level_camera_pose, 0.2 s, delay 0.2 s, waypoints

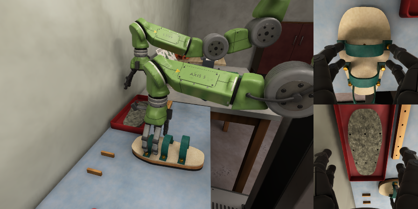R -68 303 749, -1 100 0, 96 1 -29, 126, tips 18 -74 147, 18 74 147, -18 74 147, -18 -74 147. L 5 390 469, -1 100 2, 34 -1 94, 85, tips 19 51 146, 18 -50 149, -18 -51 146, -18 52 147. Base. Camera 1224, 1 47 89, 100 -2 0
R483576437499600500596501471126t500500500i500500500m500500500r500500500 L501598367499600502534499594085t500500500i500500500m500500500r500500500 B500500500

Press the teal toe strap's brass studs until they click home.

R483576437500600500596500471126m500499500r500501500 L502598367501600503533496594090t500500501i500496500 B500501500
